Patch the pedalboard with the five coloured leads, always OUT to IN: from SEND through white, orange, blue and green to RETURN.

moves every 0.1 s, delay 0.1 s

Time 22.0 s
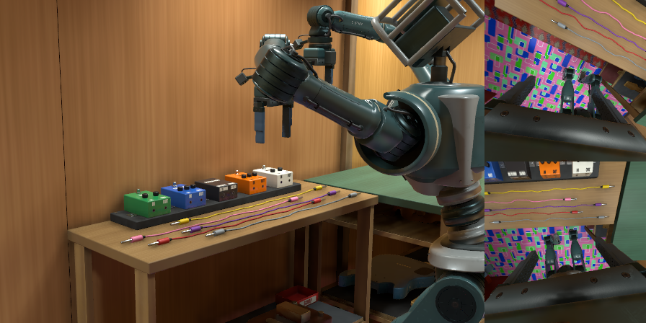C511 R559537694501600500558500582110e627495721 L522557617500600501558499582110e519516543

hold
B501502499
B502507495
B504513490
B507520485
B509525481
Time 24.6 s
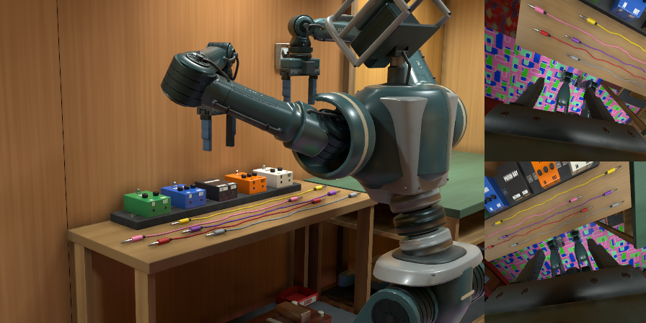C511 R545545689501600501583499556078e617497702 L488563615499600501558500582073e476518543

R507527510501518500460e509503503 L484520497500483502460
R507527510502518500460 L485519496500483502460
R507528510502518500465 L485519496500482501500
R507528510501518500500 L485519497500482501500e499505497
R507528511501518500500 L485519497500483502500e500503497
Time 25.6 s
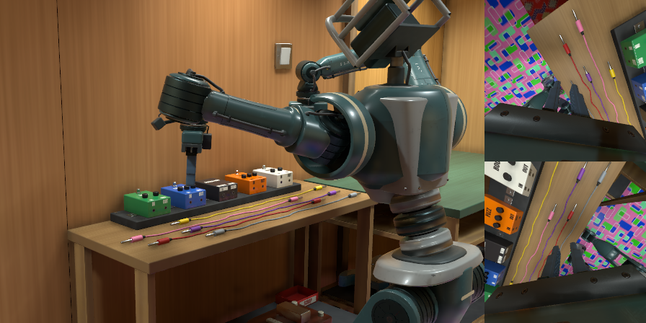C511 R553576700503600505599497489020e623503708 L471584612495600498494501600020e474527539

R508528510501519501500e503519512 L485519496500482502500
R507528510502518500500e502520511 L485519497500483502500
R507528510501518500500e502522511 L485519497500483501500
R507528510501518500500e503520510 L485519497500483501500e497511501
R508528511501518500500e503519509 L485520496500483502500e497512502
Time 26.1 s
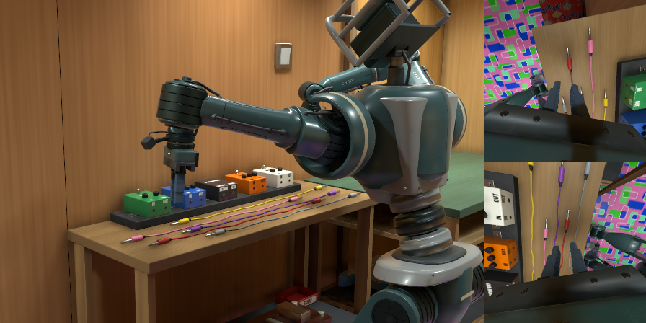C511 R557592705505600506589498455020e625514714 L463595610494600496461501592020e473530539

R508527510502518500500e503521509 L485521496500483502500
R507526510502518500500e502519507 L486521497500484502500
R506524509501516500500e502517506 L488520497500485501500
R504518506501511500500e503515505 L491516497500489501500
R503511504501507500500e502510503 L494510499500493501500
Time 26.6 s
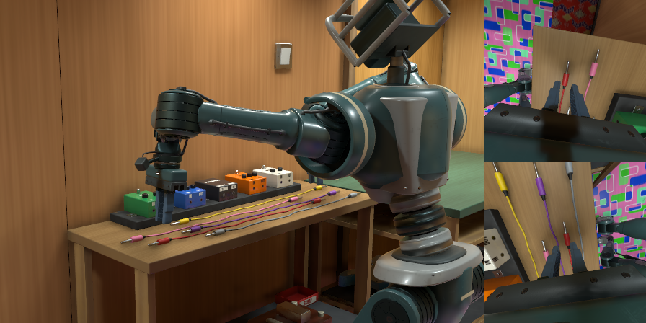C511 R561606710508599507570499428020e626525718 L455606609493600493434501575020e471534541

R502505502e502506502 L497505500
R500501500500501501500e502503501 L499501500
Re501500500
R500500500500500500500
R500501500 L500500500
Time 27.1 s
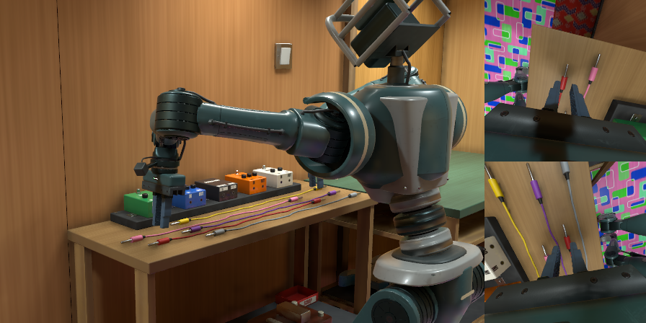C511 R562608711507599507566500425020e627528719 L454608609493599493431500573020e471535542

R500506499500499500500 L501505500
R500512497500498500500 L503510501e499507499
R501517496500497500500 L504515501e498512501
R501520497 L503517501
R500519498500499500500 L502516501
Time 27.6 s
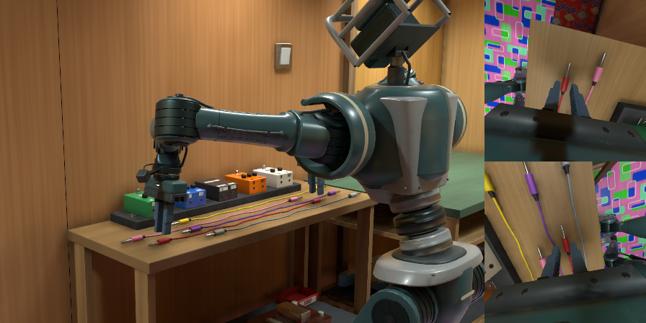C511 R562614710507599507569500427020e626530720 L455613609493599493431500573020e471538542

R500515500 L501515500
R500510500 L500510500
R500505500 L500505500
R500502500 L500502500
hold
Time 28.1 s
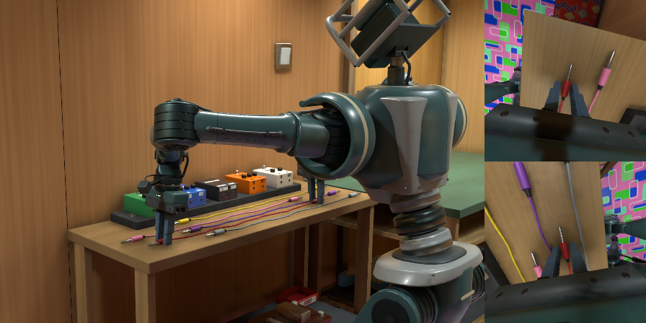C511 R562620710507599507569500428020e624533720 L456619609493599493431500573020e470540543

R500500500500500500480 L500500500500500500480
hold
hold
hold
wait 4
R500495500 L500495500
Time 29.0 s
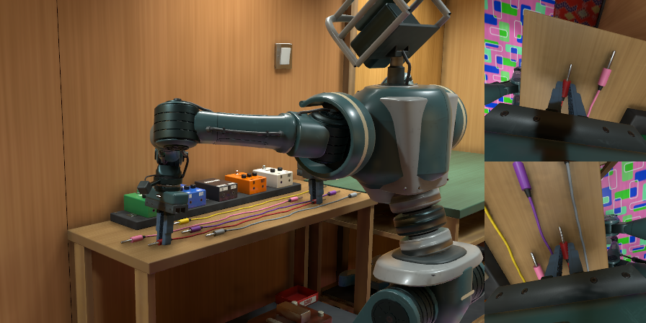C511 R562620710507599507569500428012e624533720 L456619609493599493431500573012e470540543

R500488499500499500500 L500489500
R500478499500496500500 L502478500501503500500
R501470498500494500500e509485497 L504470500502506500500
R503465496500490500500e513483496 L508464500503510500500
R505462494500485501500e516485495 L512462500504514500500
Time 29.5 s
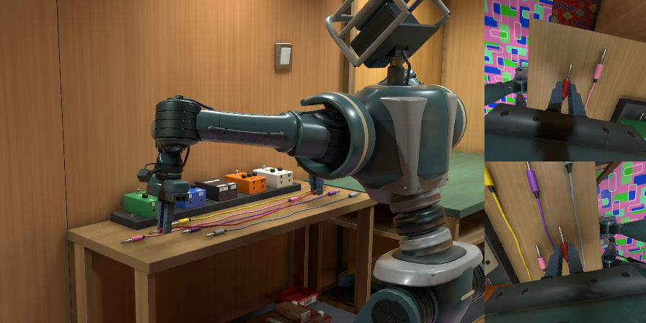C511 R562611709507599508573500431012e627529719 L456610609492600495435499576012e471538540

R509463491500483501500 L518463498505516500500
R512468490500483500500 L524467497504516499500
R512476492500483500500 L527475503504517499500
R511483496500483501500 L529483511505517499500
R509490501500482501500 L531491521505517500500
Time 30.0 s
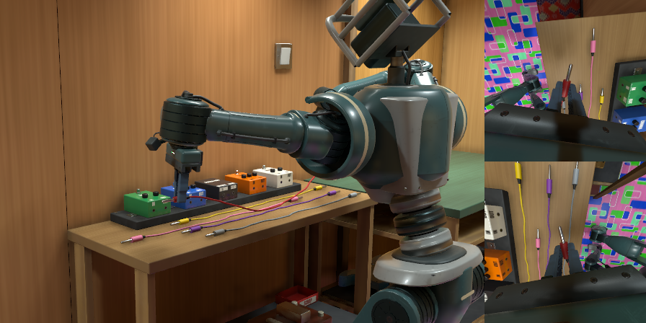C511 R567593705502600509590502457012e637523717 L468591609492600506461491592012e475536531

R507496505500482501500 L532496530505517500500e493489519
R505498507500483501500 L532498534505517499500e492487524
R505499507500483501500 L532498534505517499500e493487528
R503500509500483501500 L529500535505517499500
R499502512500482501500 L525502538505517500500
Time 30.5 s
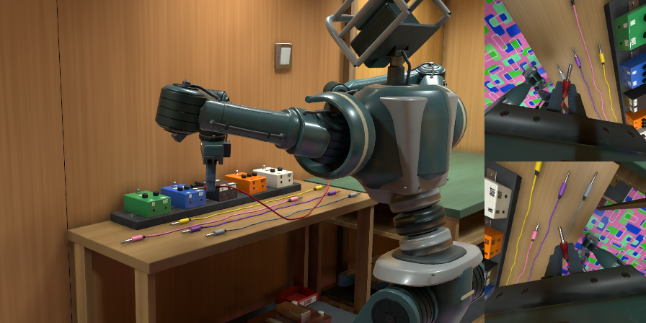C511 R571590707497600509599504490012e646526716 L485589624497598517492483598012e472531541

R495505515500482501500 L520505541506517500500
R492507517500483501500e498502501 L516507542506517499500
R490508518500482501500 L515508543505518499500
R489507519501482501500 L514508543505517500500e498501538
R488509520501482501500 L512509542506517500500e500503536
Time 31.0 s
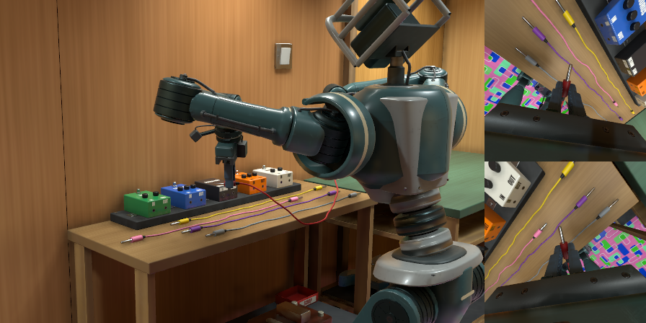C511 R568593715492599506597506524012e647529716 L497591646505596526524474593012e469529562

R488511519500482501500 L509511540506517500500
R487513519500482501500 L505514537505517500500
R485515519500483502500 L501516534505517500500
R485515518500484502500 L498516529505516500500
R486514516501485501500 L497516526505514500500
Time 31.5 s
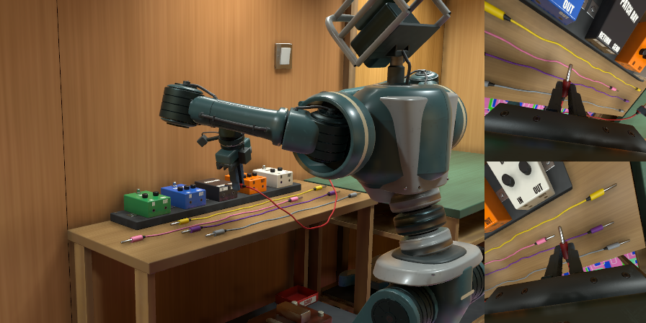C511 R561600726488599503583508555012e641532718 L501598667514594532553465577012e470535580

R490511512501489501500 L498512519504510500500
R494508508500493501500 L498508512502507500500
R497503503500496500500 L499503505
L500501501
R500500500
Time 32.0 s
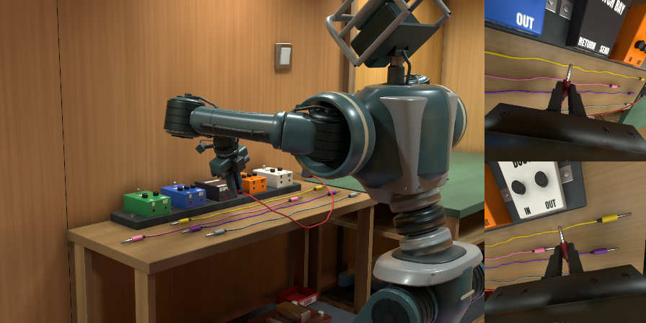C511 R556605732486599501571509570012e636534720 L500603677521592534565461565012e471541587

hold
hold
hold
R497501497 L503500505
R493502494 L508501510
R488504491 L513503517500501500500
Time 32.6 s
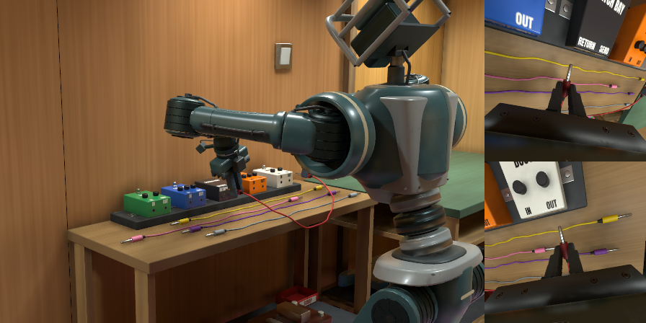C511 R556605731487599501571509570012e636534720 L501603677520592534565461565012e471541588

R484507489e483499501 L515505522
R483510490e482500501 L513509521501500501500
R485512494500500501500e484503501 L508511517501500501500
R488510499e487501500 L502509514
R490507503e489502500 L497507511
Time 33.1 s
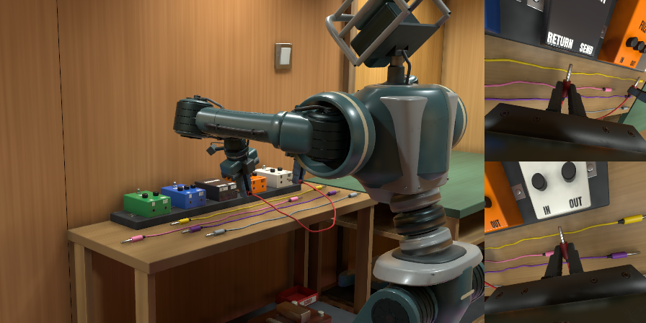C511 R548609727486599501571509570012e627535721 L507607688520592534566462564012e475543599

R491502505 L495504508
R493500506 L494501506
R495500505 L495499505
R497500504 L497499503
L497499502
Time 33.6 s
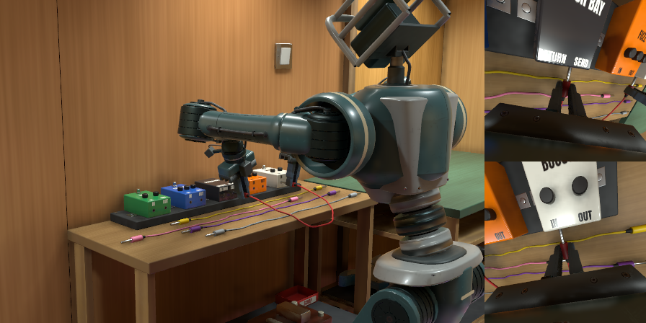C511 R544612729486599500571510570012e623536721 L505609692520592534566462564012e477545602

R499499501
hold
hold
R498499502 L498499502
R496499504 L496499504
R494499506 L494499506
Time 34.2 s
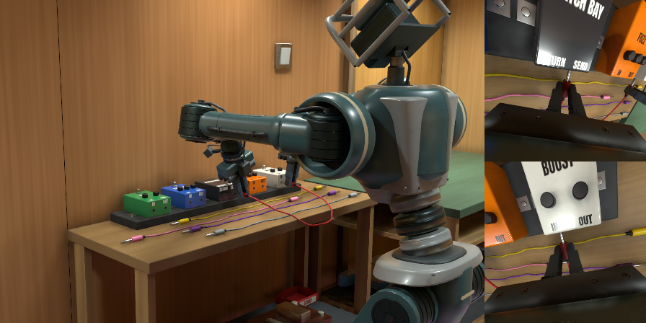C511 R543612730486599501571510570012e622536721 L504609693520592534566462564012e477546602

R492499507 L492499508
R490499509 L490499509
R489499510 L490499510
R487499512 L488499512
R487499513 L487499513
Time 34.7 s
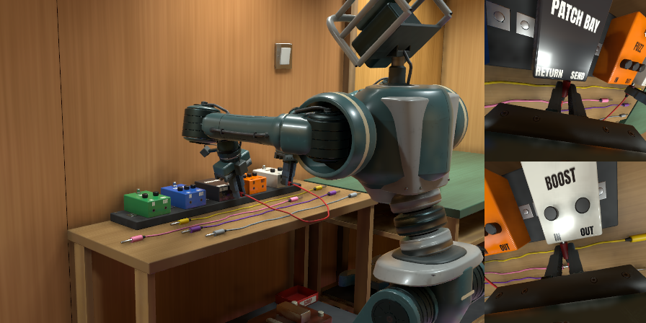C511 R541611733487599500571509570012e618537720 L502609695521592533566462564012e479547605

R490499510 L489499510
R490499509
R491499508 L492499508
R493499506 L493499506
R496499503 L496499503
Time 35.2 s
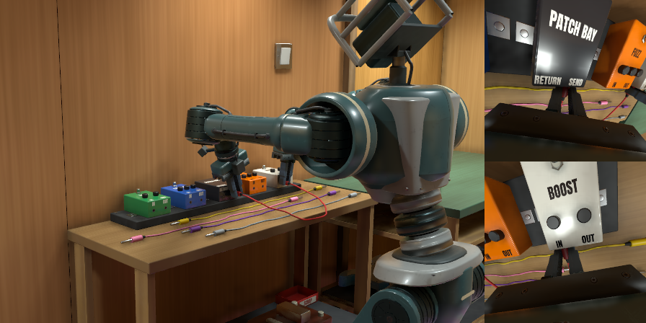C511 R539612734488599499571509570012e616537720 L500609697521592533567462564012e480548606

R499499500 L499499500
R501499498 L501499498e498493497
R502499497 L502499497
L502498497
R502498497500500500500
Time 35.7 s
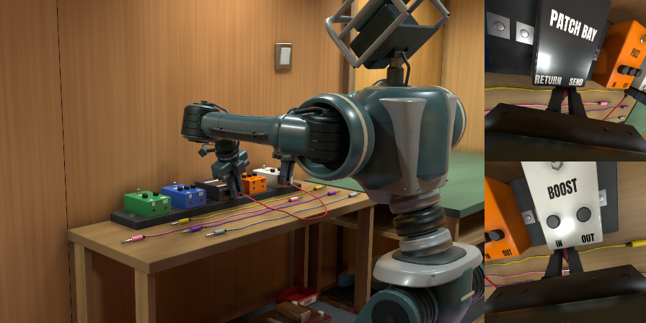C511 R539612734486599501571510570012e618537721 L500609697520592535566461564012e478546605

Re500496500
hold
hold
R501498499 L501498499
hold
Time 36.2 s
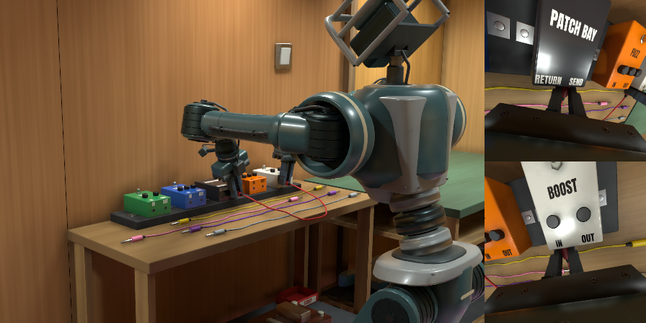C511 R539612734486599501571510569012e618536721 L500609697520592535566461564012e479546605

hold
hold
R500499499 L500499499
hold
hold
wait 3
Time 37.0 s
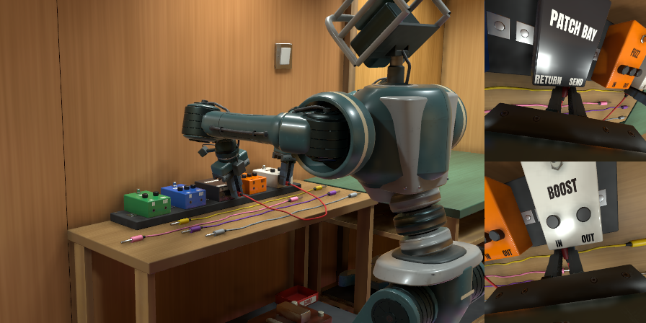C511 R539612734486599501571509569012e618537720 L500609697520592534566461564012e479546605

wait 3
R500500500500500500510 L500500500500500500510
R500500500500500500508 L500500500500500500508
hold
hold
R502498499 L500498498
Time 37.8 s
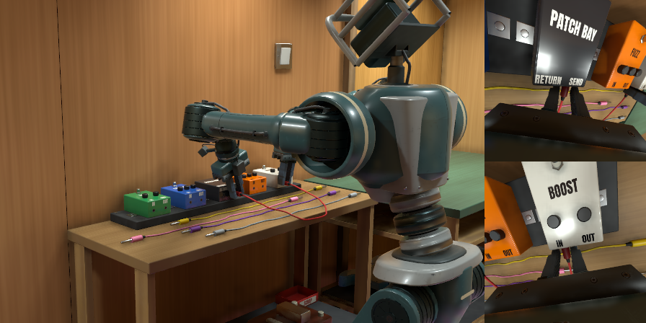C511 R539612734486599501571510569020e617537720 L500609697520592535566461564020e479546605

R504493497 L501493494
R507487497500502500500 L501488490499498500500
R510483498500506500500 L498484486498494500500
R514481499500510499500 L496482482497490500500
R517483499500513499500 L494483478496487500500
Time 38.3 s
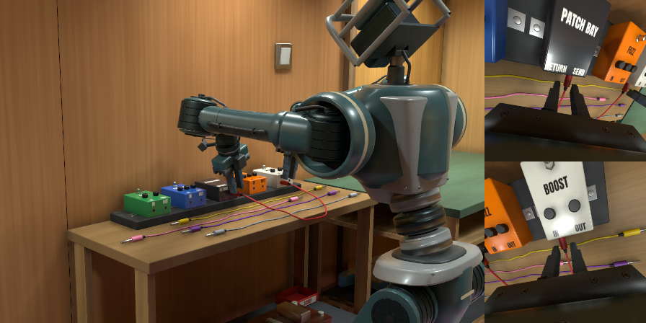C511 R543606733486599502576509565020e621534720 L500604692518592534562463569020e477542602

R520486499500516499500 L494486476496485500500
R520488500499517499500 L495489475495483500500
R520491500499517499500 L495492475495483500500
R520495499500517499500 L495495475495483500500
R521497499500518498500 L495498474495483500500e498486485
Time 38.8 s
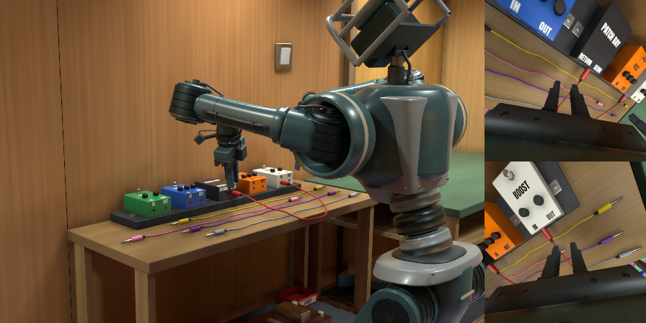C511 R553599733489599505592508539020e631530720 L497597678508595530538469587020e473533592

R521499500500518498500e516495497 L495499474495483500500
R520500500500517499500 L495499474495483499500
R520500499499517499500 L495500475495483499500
R520501499499517499500 L495500475495483500500
R520501500500517499500 L495500474495483500500
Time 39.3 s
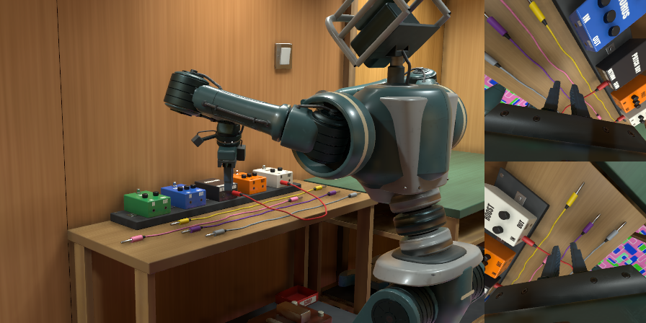C511 R565598732494600507600506506020e640529718 L494597664500598522507478597020e472527583

R521500499500517498500 L495500474495483500500
R520499499500517498500 L496500475495483500500
R520500499500517499500 L496500474494483500500
R520500499500517499500 L496500474495483500500
R520501499500517499500 L496500474495483500500e500494486
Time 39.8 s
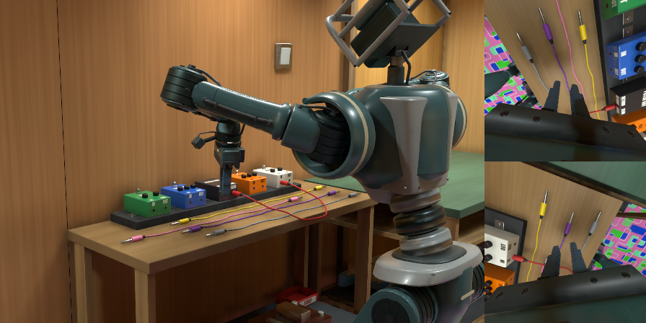C511 R576598731499600509596504473020e649531716 L492597649494599512475487596020e471525575

R520501499499517499500 L495501473495483500500e501493487
R521503499499517499500e515510496 L496503474495483500500
R521508499500517498500 L496509474495483500500
R520514499500517498500 L496513475495484500500
R518518499500516499500 L496517476495485500500
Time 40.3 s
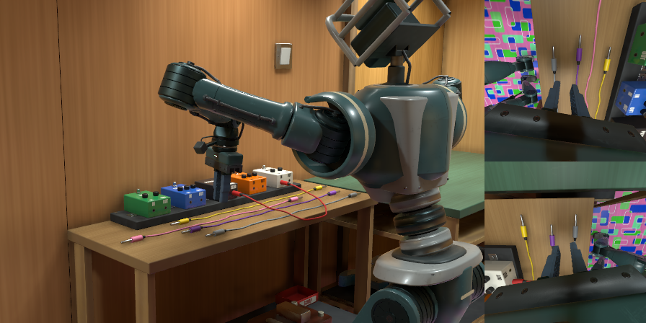C511 R588601730504600508582501443020e658535714 L489600635492600500444496583020e471523568

R515517499500513499500 L498517480496487500500
R511513500500509499500 L499513486497491500500
R506508500500505500500 L499508492498495500500
hold
R501500500
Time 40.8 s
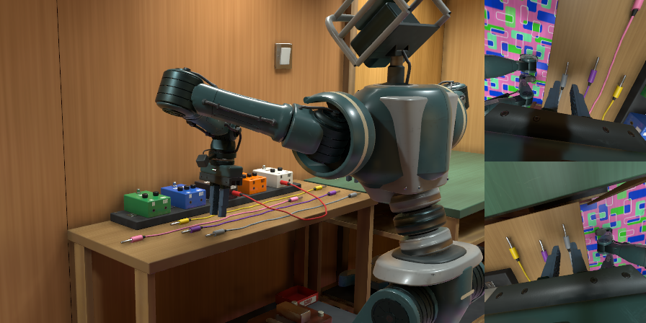C511 R594608730507600507570500428020e662539712 L488607627493600493430500572020e470526564

L500500500
hold
R500503500 L500503500
R499508499 L501508500
R499514498e497506502 L501514500
R499520497500500499500 L501519500
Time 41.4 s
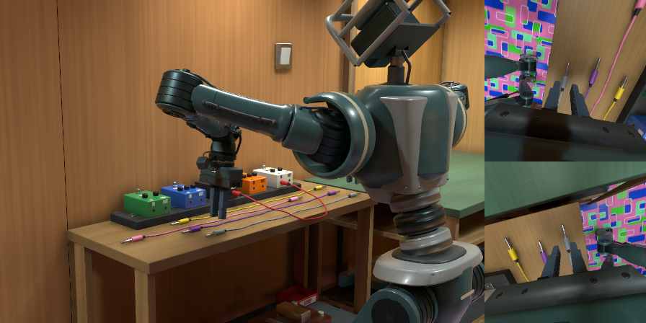C511 R594610730507600507570500429020e662540712 L488608626493600493430500572020e470527565

R500521498 L501521500
R500518499 L501518500e497514503
R500513500 L501513500e497514500
R500508500 L500508500
R500504500 L499504501
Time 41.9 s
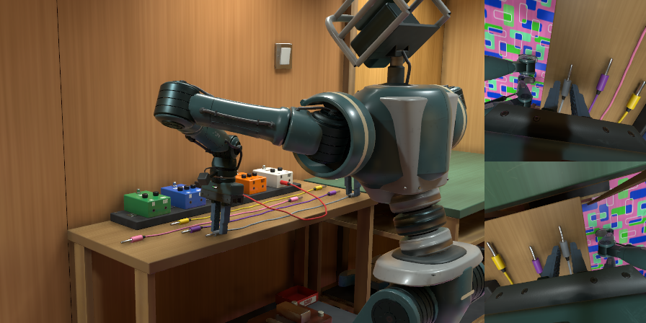C511 R594619729508599507570500428020e660542714 L489618626493600493430501572020e468533567

hold
hold
R500499500500500500480 L500500500500500500480
hold
hold
hold
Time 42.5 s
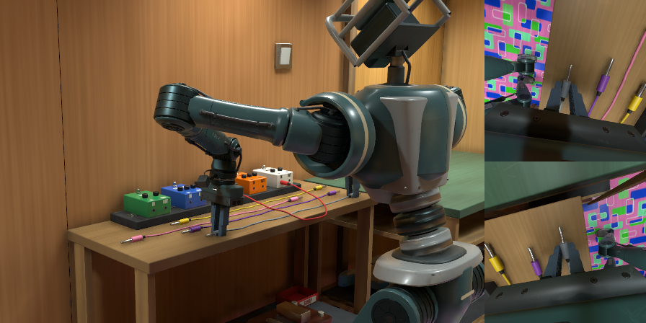C511 R594620729508599507570500429013e660543714 L488619627493600493430500572013e468534567

hold
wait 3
R499495500 L501495500
R499489499500499500500 L501489501501500500500
R498481498500496501500 L501481503502503500500
R496475498500493501500 L502474505502507500500
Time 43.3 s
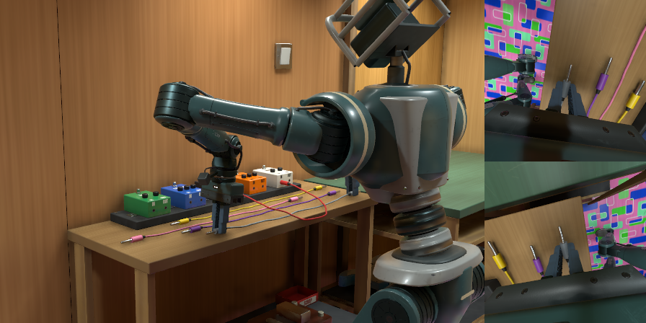C511 R593618729507599507570500429012e660542713 L489617627493600494430500572012e468533566

R494472499500490501500 L503471508503510500500
R493472500500486502500 L504472512504514500500
R493476501500484502500 L508476516504516500500
R493480501500483502500 L512480520505517500500
R493484501500482502500 L516484523506517500500
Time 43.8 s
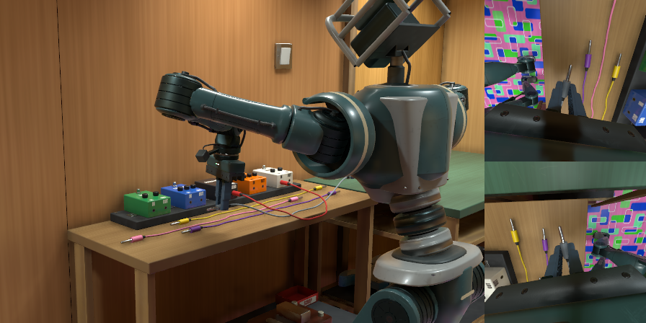C511 R590603729502600508584503446012e662540712 L491602632492600502448495585012e469527564

R493486501500483503500 L518487525505517500500e502492515
R493487501500483503500 L518488526505517500500e503492518
R493488501500483502500 L518488527506517499500
R491491501500483502500 L517491527505517499500
R490495502500483502500 L516494528505517500500
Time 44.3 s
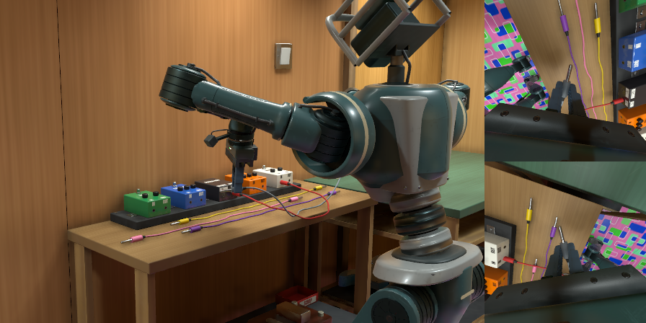C511 R586595729495600508597507477012e663539712 L501594646495599514479485597012e471524573

R488499504500482503500 L515498531506517500500
R487501504500482503500e492496503 L513501531506517500500
R486503504500483502500e492493503 L512503531505517500500
R485503505500483503500e489496504 L512504532506517500500
R485504505500483503500 L512504532506517500500
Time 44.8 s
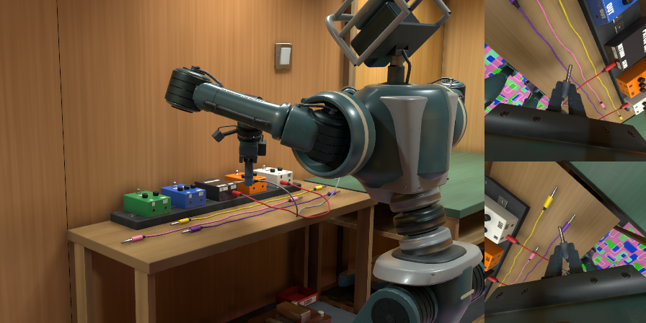C511 R580595731488599505599512511012e659537713 L509593662502597524511476596012e473526585

R486505505500483503500 L512504531505517500500
R486506505500482502500 L510506529505517499500
R485507506501482502500 L507508528506517499500
R485510507501483503500 L504510526506517500500
R486513508500483503500 L502511524506517500500
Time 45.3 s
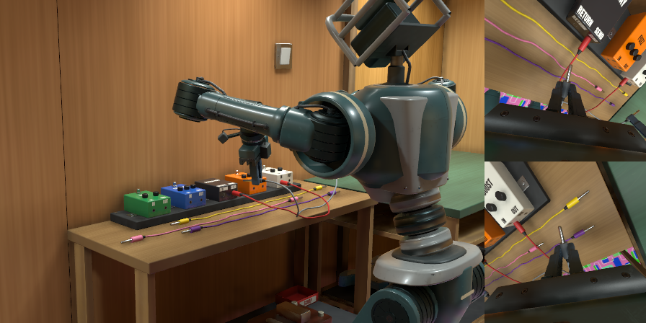C511 R571598734482598500589516543012e653537716 L515596679512594532541466584012e475533596

R487514508500484502500 L500512522505516500500
R487512508500485502500 L499512519504514500500
R490509506500489502500 L500509514504511500500
R494506503500493501500 L500505509503507500500
L500502504501503501500
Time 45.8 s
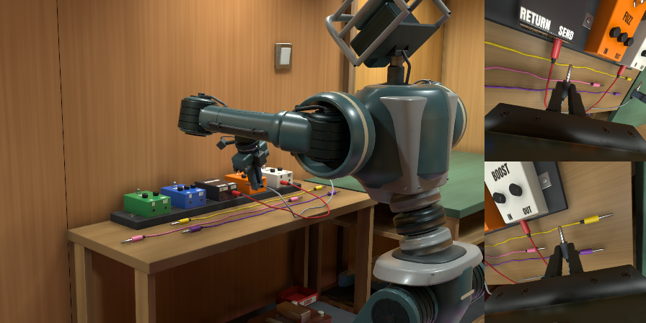C511 R564605739479598494572520566012e646539719 L515602691522591536563459566012e477542602

R500500501
L500500500500500500500
hold
hold
R497501497 L503501504e503497505
